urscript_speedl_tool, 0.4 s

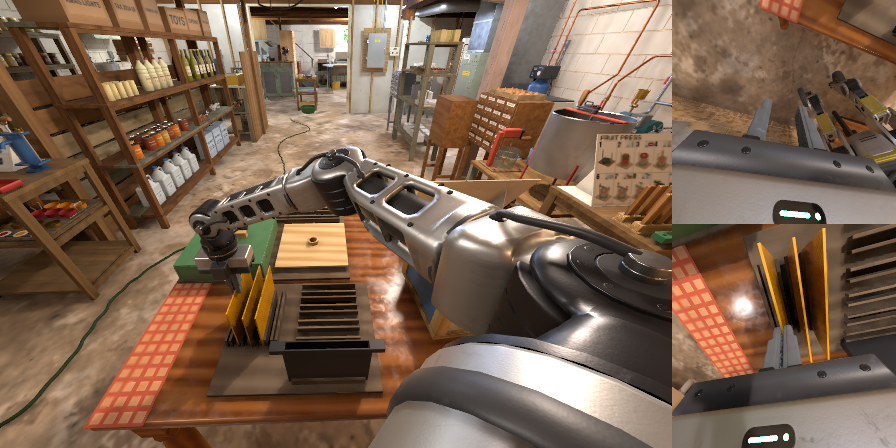R -248 482 404, 0 100 0, 100 0 2, 2. L -398 315 33, 0 100 0, 99 0 11, 34. Base. Head -46 36. Camera 644, 0 58 81, 100 0 0

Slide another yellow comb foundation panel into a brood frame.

speedl(in_tool([0.000, 0.004, -0.193, 0.00, 0.00, 0.00]), a=5) # right
rq_move(255) # right
speedl(in_tool([0.000, 0.000, 0.000, 0.00, 0.00, 0.00]), a=5) # left
rq_move(177) # left
set_base([0.000, 0.000, 0.000])
set_head([0.00, 0.00])
